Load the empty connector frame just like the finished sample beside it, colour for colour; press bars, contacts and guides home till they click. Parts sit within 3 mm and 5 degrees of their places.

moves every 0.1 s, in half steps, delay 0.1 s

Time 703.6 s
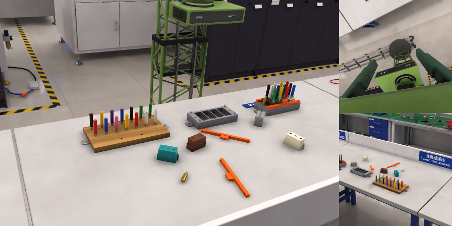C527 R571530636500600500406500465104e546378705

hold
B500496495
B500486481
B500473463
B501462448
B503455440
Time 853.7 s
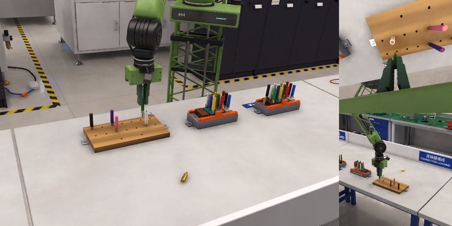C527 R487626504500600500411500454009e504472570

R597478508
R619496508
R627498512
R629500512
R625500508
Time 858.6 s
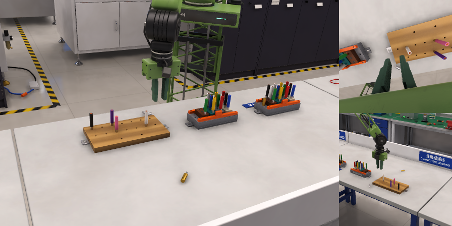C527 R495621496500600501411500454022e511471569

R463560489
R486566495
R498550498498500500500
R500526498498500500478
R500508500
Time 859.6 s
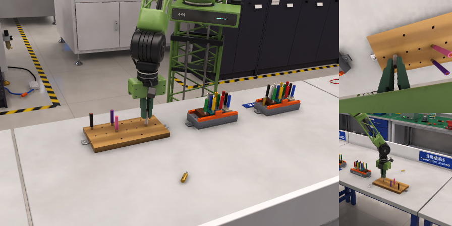C527 R490635494500600500411500454009e507482565

R517434507
R537420515
R571438528
R597472538
R616494543
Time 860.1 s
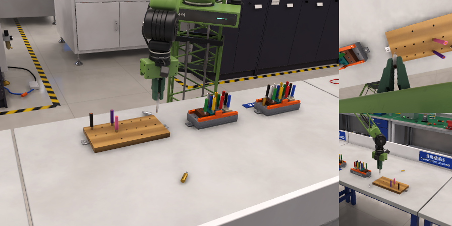C527 R501620499500600499411499454009e513468570

R622498548
R620500546
R610502541
R583510533
R554516522
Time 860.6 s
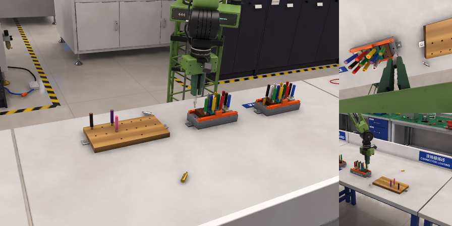C527 R534620512499600499411499454009e537459573

R525518510
R508514501
R500508500
hold
hold
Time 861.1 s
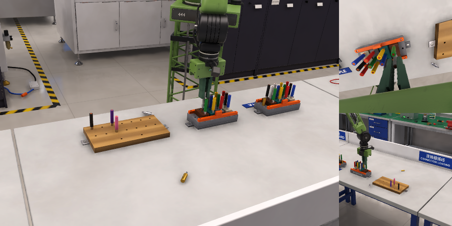C527 R538623513500600500411500454009e539460572

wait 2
R500504500
R500506500
R500508500
R500508500
R500510500
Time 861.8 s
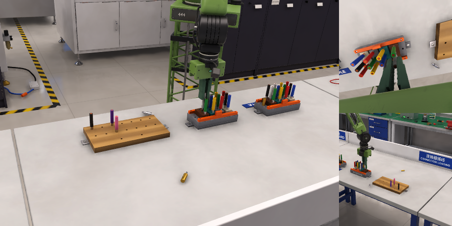C527 R538625513500600500411500454009e539461571

R500510500
R500510500
R500512500
R500514500
R500512500
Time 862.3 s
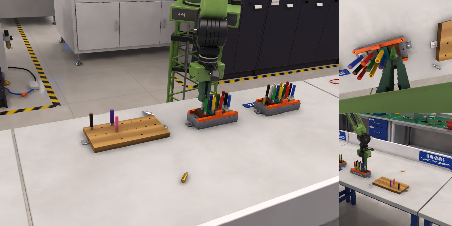C527 R538627513500600500411500454009e539463570

R500514500
R500518500
R500520500
R500520500
hold
